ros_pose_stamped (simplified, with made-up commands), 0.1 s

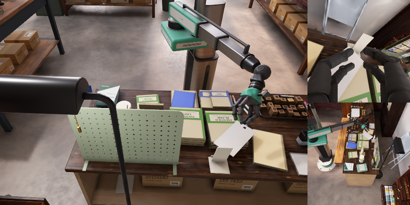R 53 978 171, 61 61 -51, 78 -31 55, 20, tips 18 -18 147, 18 18 147, -18 18 147, -18 -18 147. Camera 580 1567 888, -16 -73 -67, -98 22 0
pose: {position: {x: 0.0528, y: 0.9775, z: 0.1712}, orientation: {x: -0.640, y: -0.588, z: -0.494, w: 0.022}}
gripper: {position: 0.0199}
thumb: {thumb_x: 0.0184, thumb_y: -0.0180, thumb_z: 0.1469}
index: {index_x: 0.0184, index_y: 0.0179, index_z: 0.1467}
middle: {middle_x: -0.0184, middle_y: 0.0176, middle_z: 0.1470}
ring: {ring_x: -0.0184, ring_y: -0.0177, ring_z: 0.1465}

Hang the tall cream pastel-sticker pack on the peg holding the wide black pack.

pose: {position: {x: 0.0466, y: 0.9761, z: 0.1664}, orientation: {x: -0.614, y: -0.623, z: -0.484, w: 0.016}}
index: {index_x: 0.0184, index_y: 0.0180, index_z: 0.1467}
middle: {middle_x: -0.0184, middle_y: 0.0177, middle_z: 0.1470}
ring: {ring_x: -0.0184, ring_y: -0.0178, ring_z: 0.1465}
